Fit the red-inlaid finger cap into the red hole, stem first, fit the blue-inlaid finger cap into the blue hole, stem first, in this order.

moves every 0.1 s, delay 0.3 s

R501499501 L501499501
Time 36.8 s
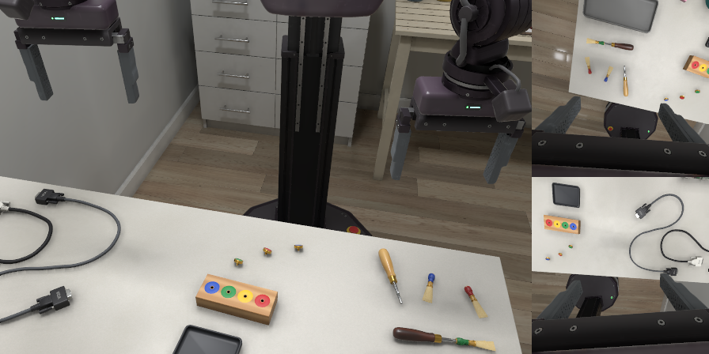C539 R440573387500600500400500507110e423490460 L557590364500600500400500507110e601501423

hold
L501500502
R498498502499500500500 L501500502
R495497502498501500500
R490496502497501501500
R486495502496502501500
R483494502495502500500e493499511
R480493503494502500500e492499515
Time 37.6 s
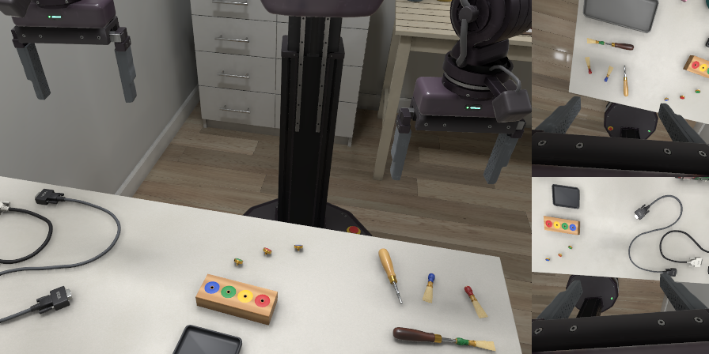C539 R438573387500600498400500508110e421490462 L557590364500600500400500507110e601501423

R478493504493503500500e489501518
R476494504491503499500e487504521
R476495505491503499500e486506524
R477497505490503499500e485509524
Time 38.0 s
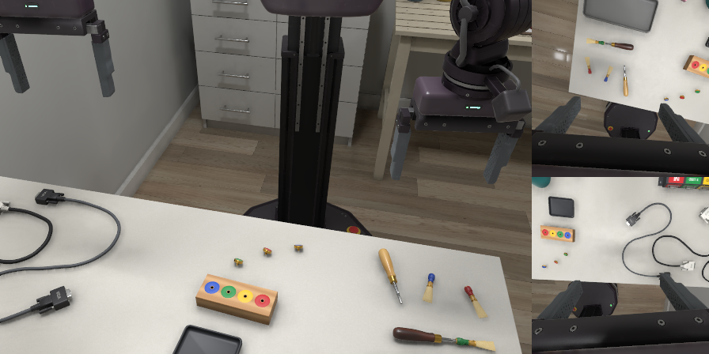C539 R429571388499600490401501511110e417490470 L557590364500600500400500507110e601501423

R480498504489503498500e484512526
R484500504489503497500e484516526
R489503503488502496500e485520526
R496505500487501495500e485526525
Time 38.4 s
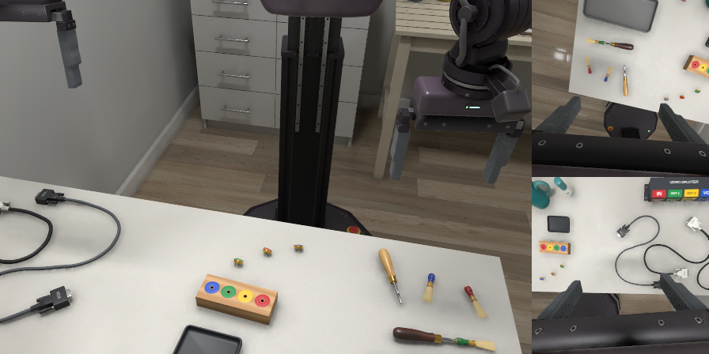C539 R418569389501597476401505515110e409494483 L557590365500600500400500507110e601501423

R504510495486500494500e485532521
R512518490485500493500e485540517
R520528485485499493500e487546509
R527537482485500494500e491548502
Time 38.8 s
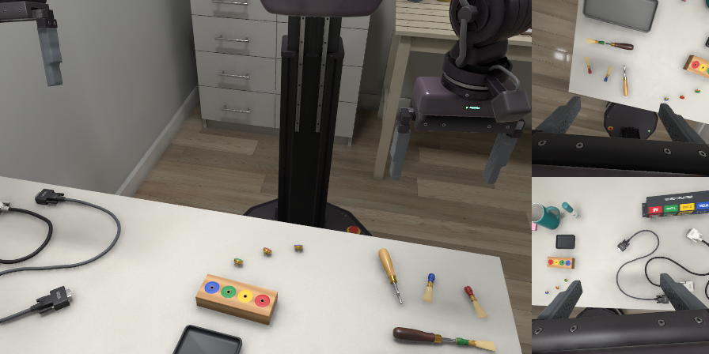C539 R414571389507590458402515516110e402507495 L557590365500600500400500507110e601502423

R531543483485502495500
R533542485486504495500
R531536485486507495500e502555500
R524531483486512496500e507552497
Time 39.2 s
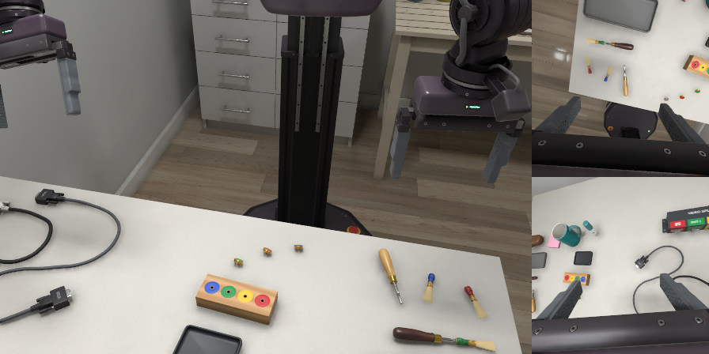C539 R424586382515577439404527511110e398528498 L557590364500600500400500507110e601502423

R516525480487516499500e511554493
R512523479490519502500e515553487
R515521482493519503500e519549481
R522520487497518503500e522544476
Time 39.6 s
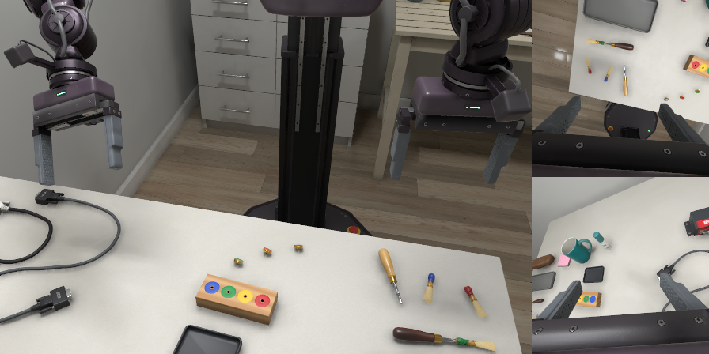C539 R435601373510562422408536517110e400551497 L557590365500600500400500507110e601501423

R530520493500516503500e524538472
R537517498503514503500e526533469
R543515503505512503500e528528467
R547512508507510503500
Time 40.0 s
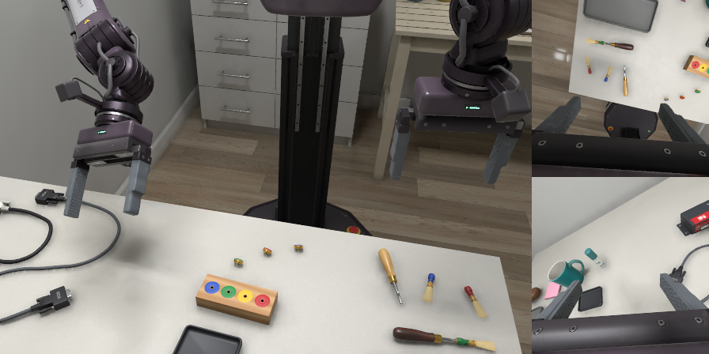C539 R444611365486556418415535539110e409570487 L557590364500600500400500507110e601501423

R548510512508508503500
R549506516509506503500
R548504519509504503500
R545502521509503503500
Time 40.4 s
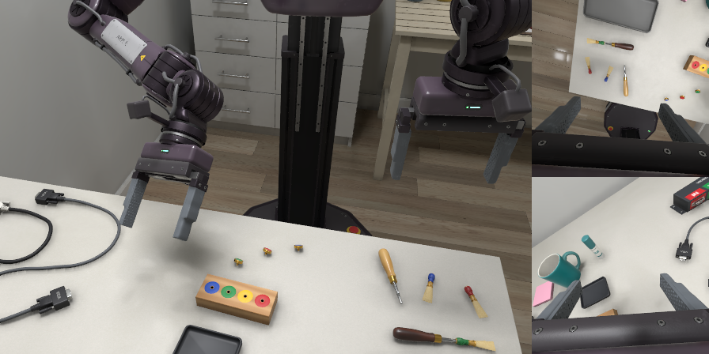C539 R463617367470562427421527555110e420579472 L557590364500600500400500507110e601501423

R540501522509502503500e529508476
R537500522509501503500e527505477
R532499522508500503500e524502480
R527498520507500503500e520500483
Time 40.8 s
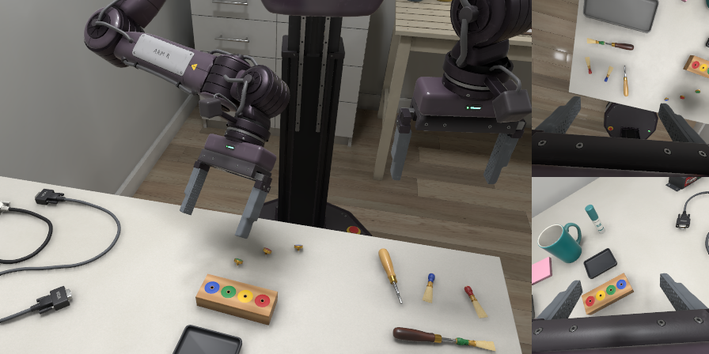C539 R483619375463569438424516563110e432582460 L557590364500600500400500507110e601501423

R522498518506500502500e518500486
R517498515504499502500e514500490
R513498512503499502500e511500493
R508499508503500501500e509500495
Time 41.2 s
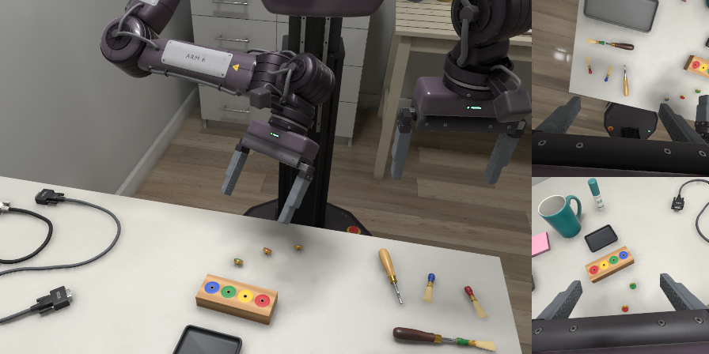C539 R497619383460574447424505564110e440582452 L557590364500600500400500507110e601501423

R504499505
R501499502
hold
hold
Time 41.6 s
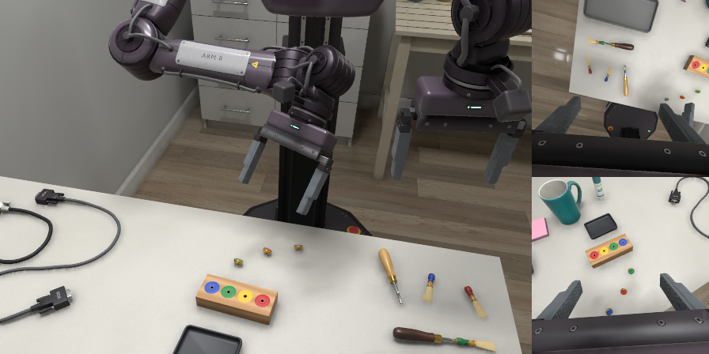C539 R502618388458576450423500564110e443581449 L557590364500600500400500507110e601501423

hold
hold
hold
R500499502
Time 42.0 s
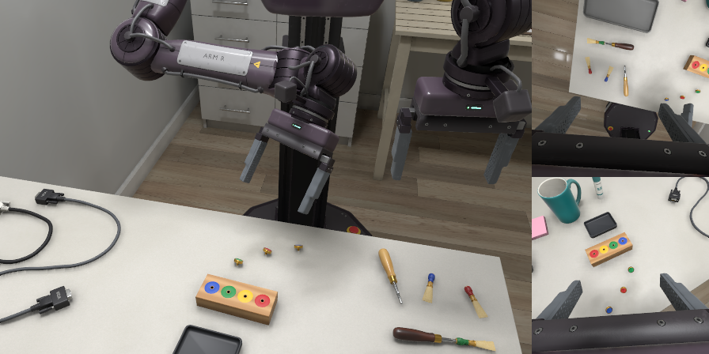C539 R502618388458576450423500564110e444581449 L557590364500600500400500507110e601501423

hold
hold
R500515502500500500460
R500532503500500500460
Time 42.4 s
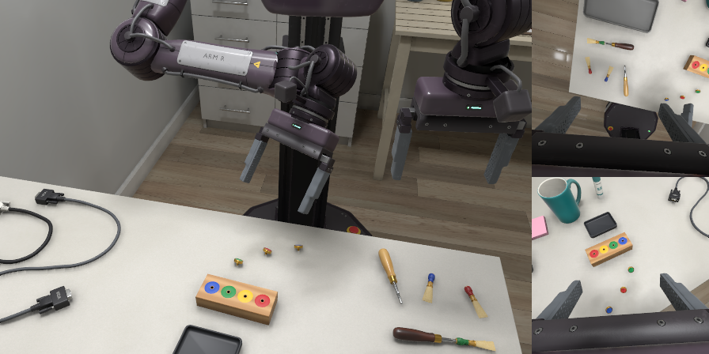C539 R502618388458576450423500564110e444581449 L557590364500600500400500507110e601501423

R500539503500500500460
R500537502
R499531500
R497524499499500500460
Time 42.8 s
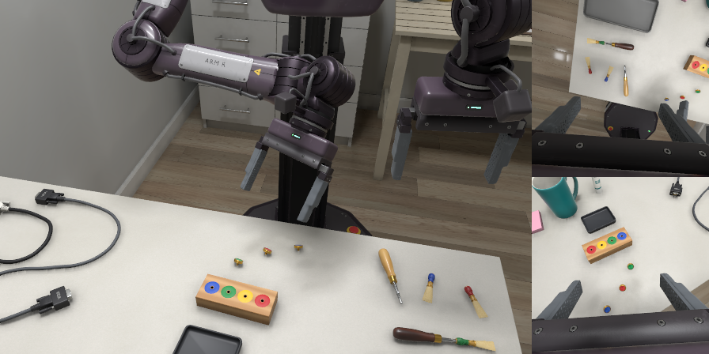C539 R502628388458576450423499564110e445584452 L557590364500600500400500507110e601501423

R498513500499499500460
R499504501500499500467
hold
hold
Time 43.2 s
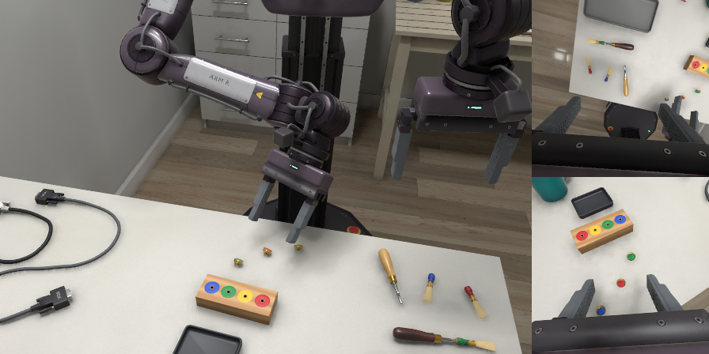C539 R501640388458576450423500564059e446586454 L557590364500600500400500507110e601501423

R498506498
R496514496500501499500
R496515496
R497511497500500500500
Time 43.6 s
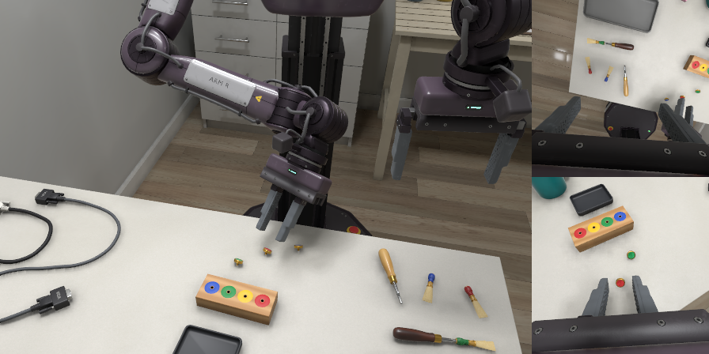C539 R501641388458576450423500564033e446587455 L557590364500600500400500507110e601501423

R498507498
R499505499
R500502500
hold
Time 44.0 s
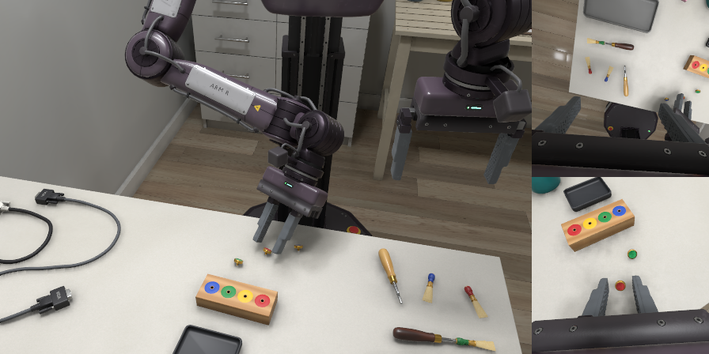C539 R500647386458576450423500564033e447589456 L557590364500600500400500507110e601501423

R499499501500500500467
hold
hold
hold
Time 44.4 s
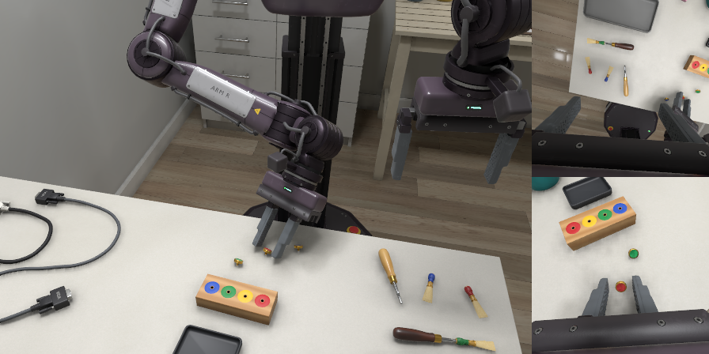C539 R500648385458576450423500564033e448589457 L557590364500600500400500507110e601501423

hold
hold
hold
hold
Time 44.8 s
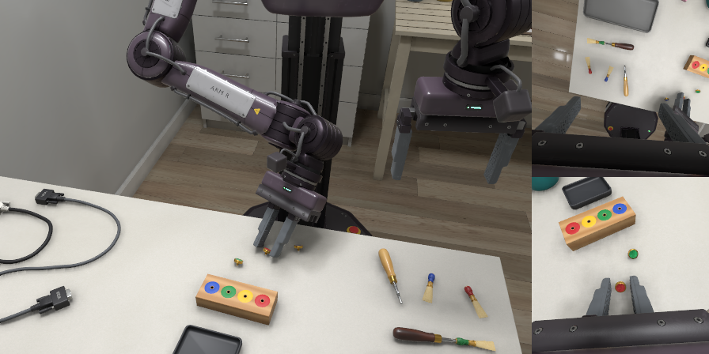C539 R500648385458576450423500564015e448589457 L557590364500600500400500507110e601501423

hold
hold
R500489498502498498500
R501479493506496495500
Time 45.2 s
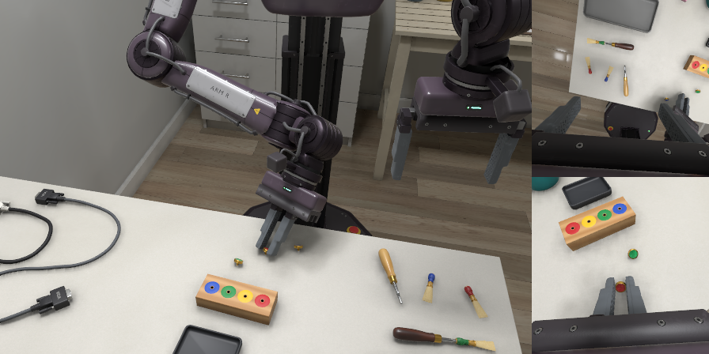C539 R500648385458576450423500564015e448589457 L557590364500600500400500507110e601501423

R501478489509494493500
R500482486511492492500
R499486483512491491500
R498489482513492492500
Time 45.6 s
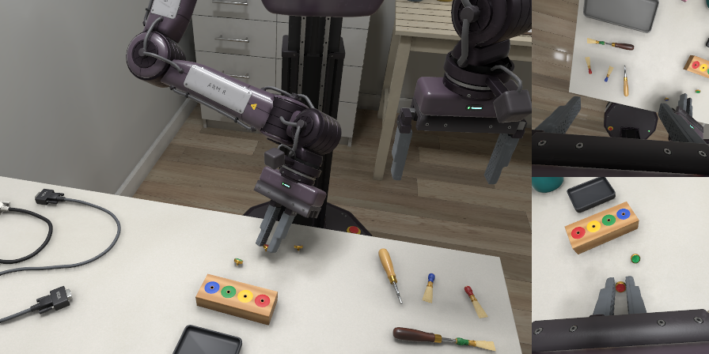C539 R500643383464581454421500561015e449593462 L557590364500600500400500507110e601501423

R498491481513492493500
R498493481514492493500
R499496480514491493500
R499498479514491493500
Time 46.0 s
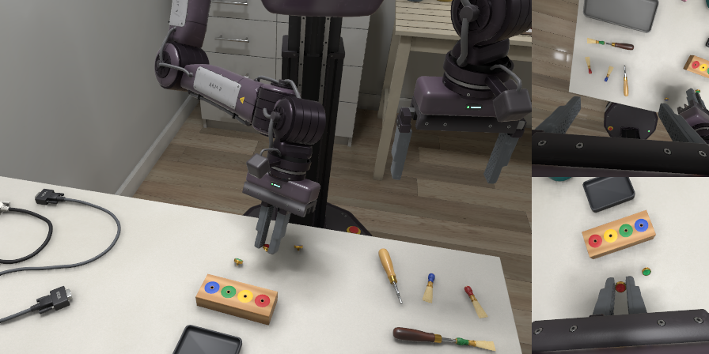C539 R499637375481593467413499550015e464600468 L557590365500600500400500507110e601501423

R499500478514492494500
R499502478513492495500
R499505481509494496500
R498508484505497498500
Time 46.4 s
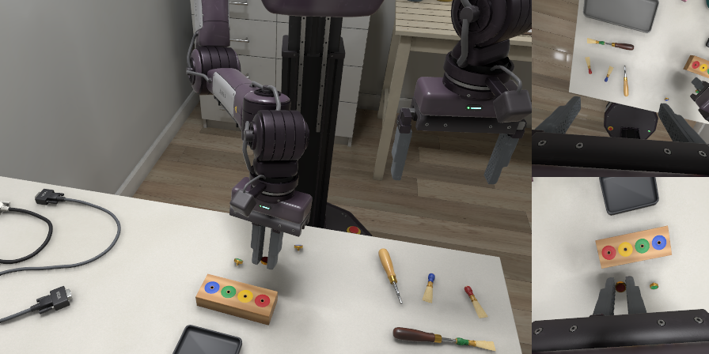C539 R499636366494599487407500538015e479594457 L557590364500600500400500507110e601501423

R497509490502499499500
R498507494
hold
R499500501
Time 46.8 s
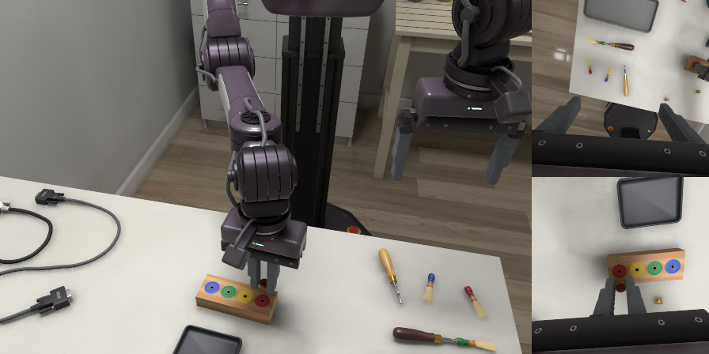C539 R498640357500600500405500530015e482586446 L557590364500600500400500507110e601501423

hold
hold
R499502500
R499504499
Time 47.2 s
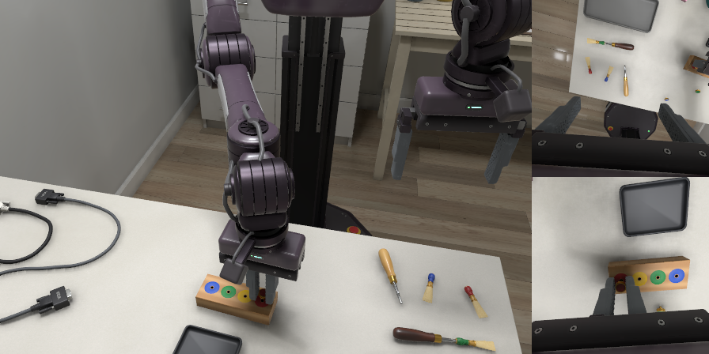C539 R498641356500600500405500530015e482585446 L557590364500600500400500507110e601501423

R499503500
R499501500
hold
hold
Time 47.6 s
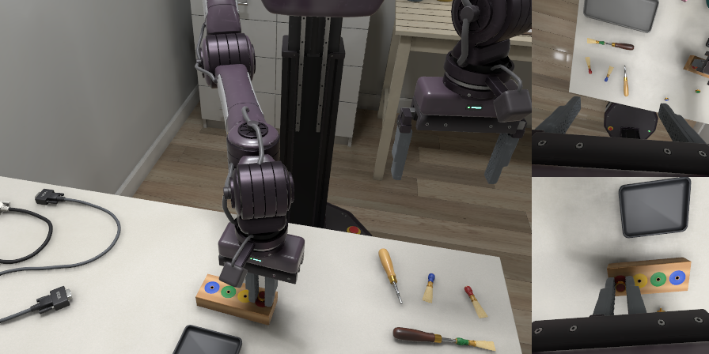C539 R498643355500600500405500530015e482585445 L557590364500600500400500507110e601501423

hold
hold
R499499503
R499500502
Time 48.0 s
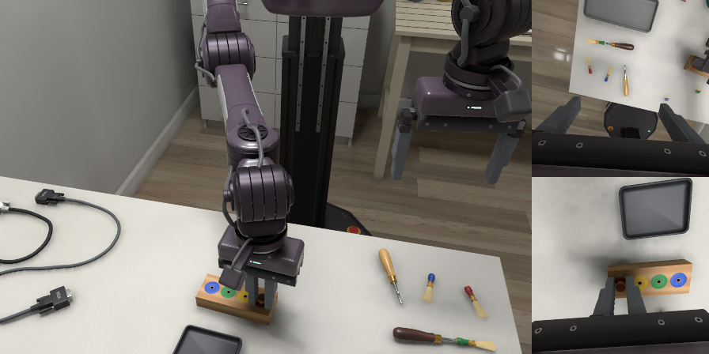C539 R498643355500600500405500530015e482584445 L557590364500600500400500507110e601501423

R499501501
hold
R500499502
hold
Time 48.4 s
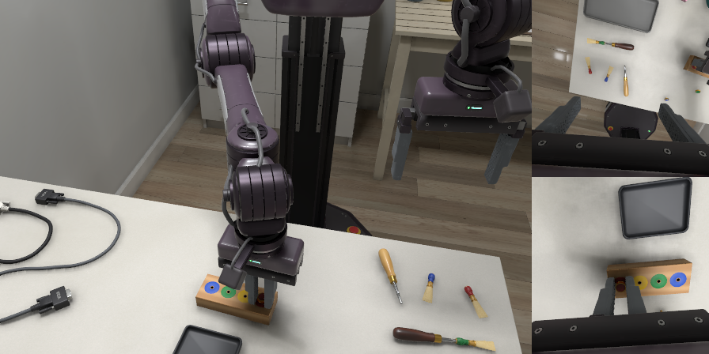C539 R498644355500600500405500531015e482584445 L557590364500600500400500507110e601501423

hold
hold
R500501501
R500503501500500500510
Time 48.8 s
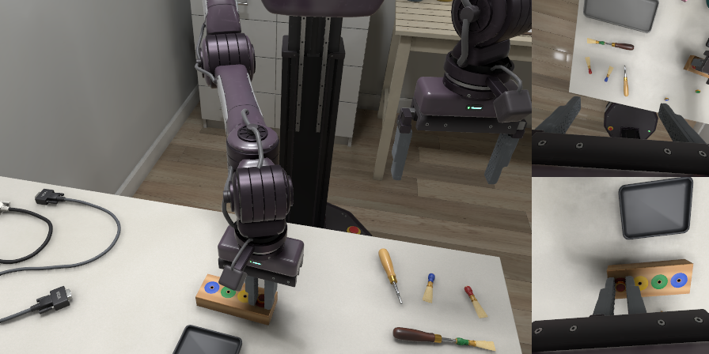C539 R498644355500600500405500530015e482585445 L557590364500600500400500507110e601501423

R499502501500500500509
hold
hold
hold
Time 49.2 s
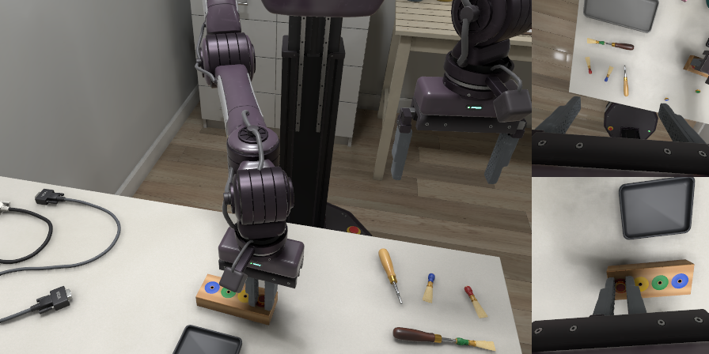C539 R498644355500600500405500530015e482584445 L557590365500600500400500507110e601501423

R499500502
R499498503
R501490505499499500500
R503480508497499501509
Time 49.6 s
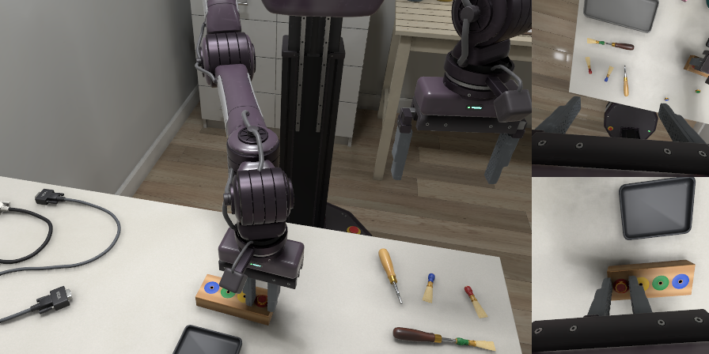C539 R498645355500600500405500530024e482584445 L557590364500600500400500507110e601501423

R506478517493497502500
R509480525488495503500
R512485529485495504500
R513489530484494504500
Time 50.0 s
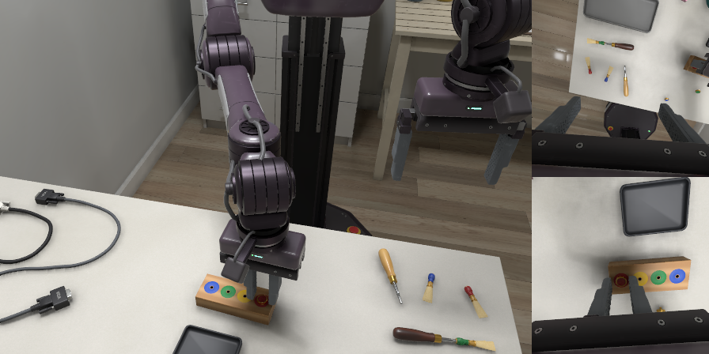C539 R499639357499600497404500529024e481590451 L557590364500600500400500507110e601501423

R513494530484494504500
R513497530484494503500
R513500529484494502500
R513503528484494502500
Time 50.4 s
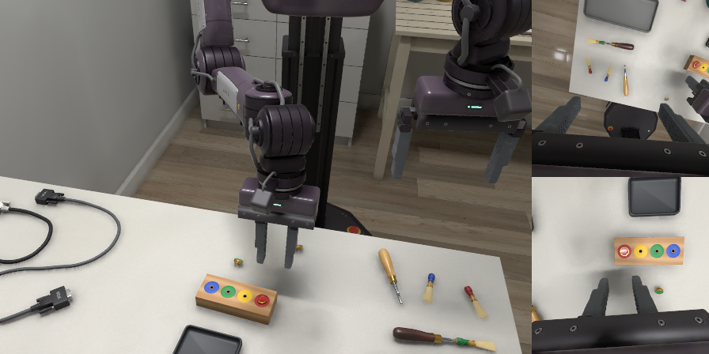C539 R504633370494596474402500520033e471601468 L557590365500600500400500507110e601501423

R513506528484494502500
R512509526484494501500
R510515522487494501500
R507519516491496500500
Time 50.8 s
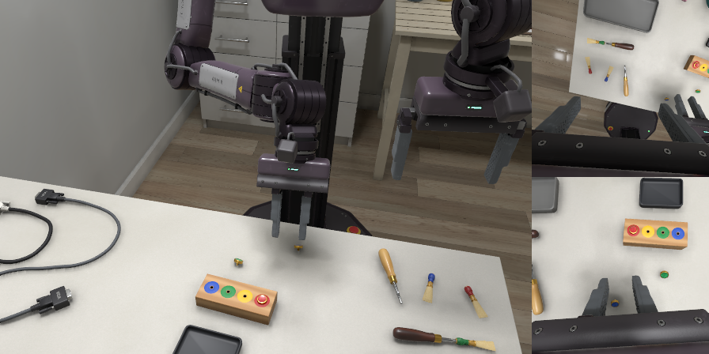C539 R511634382494586450401500512033e451600476 L557590365500600500400500507110e601501423

R504513509495498500500
hold
hold
hold
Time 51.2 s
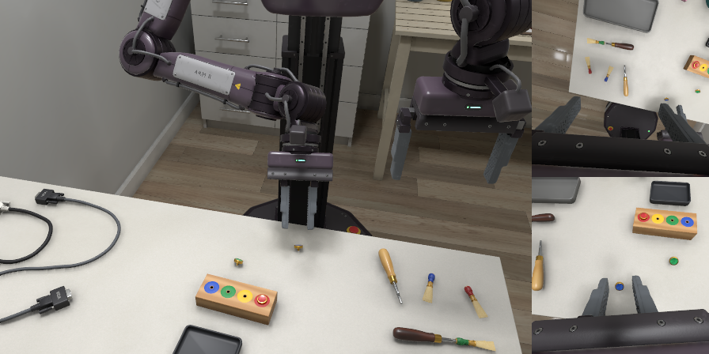C539 R514640390497576435400500505033e438592470 L557590364500600500400500507110e601501423

R500500502
R500501501
R500507498
R501514495
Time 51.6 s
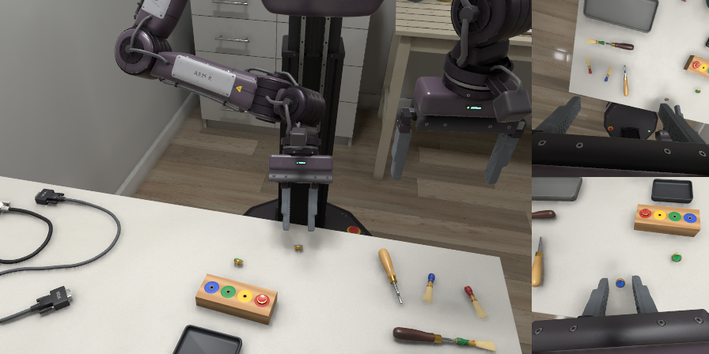C539 R514641391497576435400500505033e438592470 L557590365500600500400500507110e601501423

R501515495
R500511496
R500507498
R500505499
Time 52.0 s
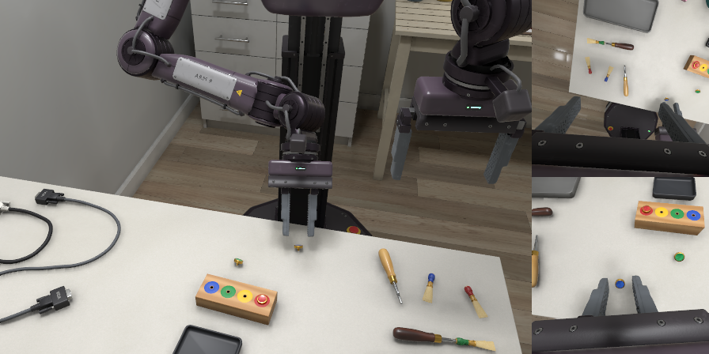C539 R514645389497576435400500505033e440594471 L557590364500600500400500507110e601501423

hold
hold
R500500501500500500467
R500500501
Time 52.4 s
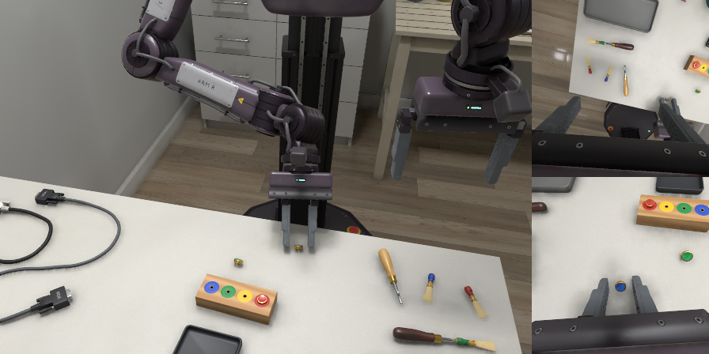C539 R514648388497576435400500505033e441594471 L557590364500600500400500507110e601501423

hold
hold
hold
hold
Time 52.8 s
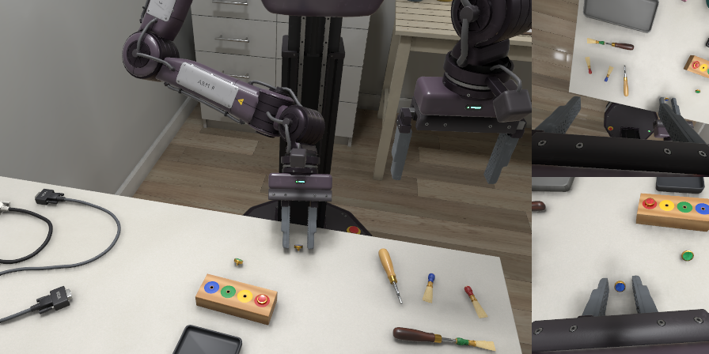C539 R514649388497576435400500505033e441595471 L557590364500600500400500507110e601501423

hold
hold
hold
hold
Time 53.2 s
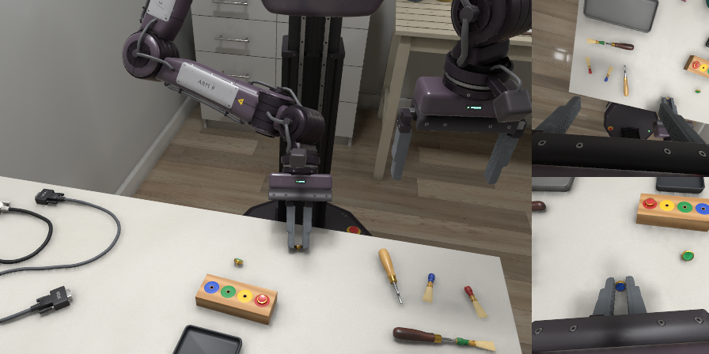C539 R514649388497576435400500505015e441595471 L557590364500600500400500507110e601501423

R496489498503501500500
R491479494507503499500
R485477490512505499500
R478481487515506499500
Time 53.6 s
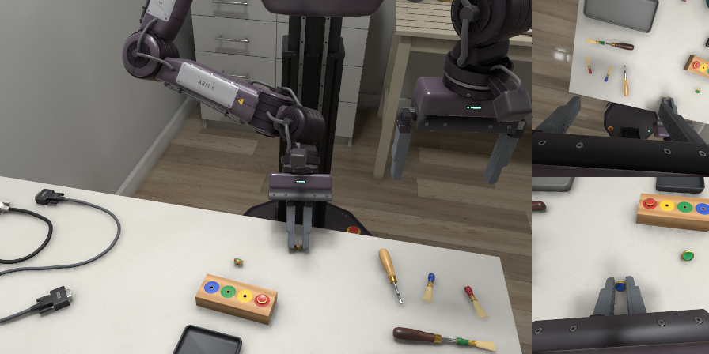C539 R514648387497576436400500505015e442595472 L557590364500600500400500507110e601501423

R474486486516506499500
R472490485517506498500
R471492483517507498500
R471493482516507498500
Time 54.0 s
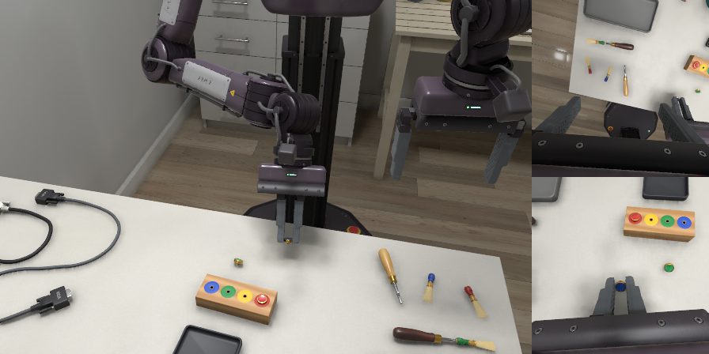C539 R506639382494587452401500512015e456603480 L557590365500600500400500507110e601501423

R471495481516507497500
R471498482516506496500
R471501481515506496500
R473503481513505497500
